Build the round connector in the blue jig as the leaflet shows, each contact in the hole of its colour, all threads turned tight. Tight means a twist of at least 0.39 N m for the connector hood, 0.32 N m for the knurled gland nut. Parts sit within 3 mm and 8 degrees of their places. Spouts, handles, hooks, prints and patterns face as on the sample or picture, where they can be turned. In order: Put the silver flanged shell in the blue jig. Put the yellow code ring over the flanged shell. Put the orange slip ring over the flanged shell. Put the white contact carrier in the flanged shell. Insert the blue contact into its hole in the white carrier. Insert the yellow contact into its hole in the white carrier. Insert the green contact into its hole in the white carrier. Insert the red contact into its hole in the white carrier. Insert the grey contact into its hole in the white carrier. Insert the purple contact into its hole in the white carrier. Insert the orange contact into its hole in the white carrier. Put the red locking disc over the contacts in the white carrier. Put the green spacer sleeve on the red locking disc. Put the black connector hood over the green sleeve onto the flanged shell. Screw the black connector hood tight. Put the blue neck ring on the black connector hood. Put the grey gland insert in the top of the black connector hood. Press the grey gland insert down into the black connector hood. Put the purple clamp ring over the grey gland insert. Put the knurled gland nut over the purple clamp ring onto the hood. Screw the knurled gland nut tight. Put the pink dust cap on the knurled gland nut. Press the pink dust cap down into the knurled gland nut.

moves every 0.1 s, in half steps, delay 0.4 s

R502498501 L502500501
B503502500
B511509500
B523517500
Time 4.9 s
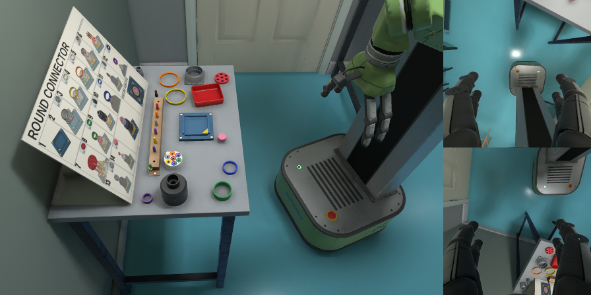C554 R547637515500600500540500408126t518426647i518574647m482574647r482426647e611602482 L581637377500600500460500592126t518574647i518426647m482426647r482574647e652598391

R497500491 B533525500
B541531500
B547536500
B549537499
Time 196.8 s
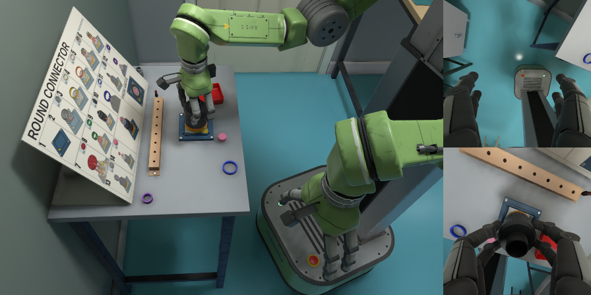C554 R495670406500600500462500592050t519468647i518533647m482532647r482467647e568616430 L551644313500600500460500592126t518574647i518426647m482426647r482574647e619604343

R502498501500620500500
R501498503500618500500
R501498503500618500500
R502498501500620500500
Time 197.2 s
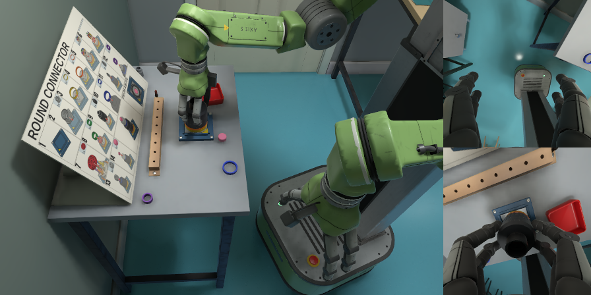C554 R495670406500600500534500594047t519468646i518531646m482530646r482468646e567618430 L551644313500600500460500592126t518574647i518426647m482426647r482574647e619604343

R500498500502620501500
R502498501502620501500
R502498501500620500500
R501498503500618500500
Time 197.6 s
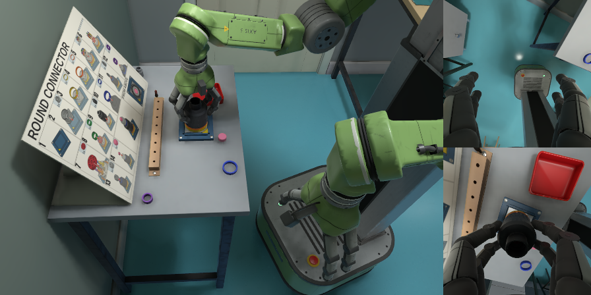C554 R495670406500600500594500533047t519469646i518531646m482530646r482469646e567621430 L551644313500600500460500592126t518574647i518426647m482426647r482574647e619604343

R501498503500618500500
R502498501500620500500
R502498501500620500500
R502498501500618500500
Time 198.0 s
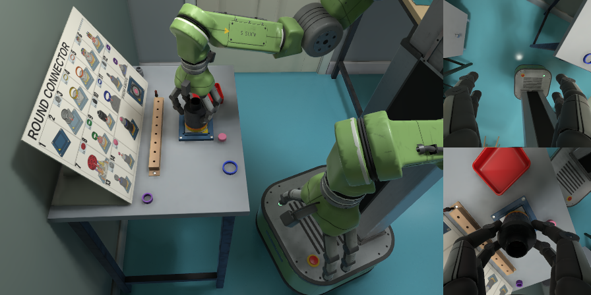C554 R495670406500600500585500447047t519469646i518531646m482530646r482469646e567623430 L551644313500600500460500592126t518574647i518426647m482426647r482574647e619604343

R502498501500618500500
R502498501500620500500
R502498501500620500500
R502498501500618500500
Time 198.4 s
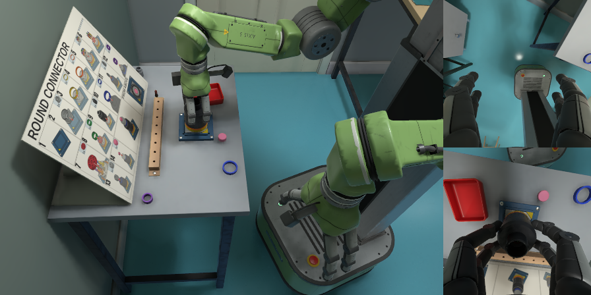C554 R495670406500600500511500401047t519469646i518531646m482530646r482469646e566625429 L551644313500600500460500592126t518574647i518426647m482426647r482574647e619604343

R502498501500618500500
R504498501500618500500
R504498501500620500500
R502498501500616500500
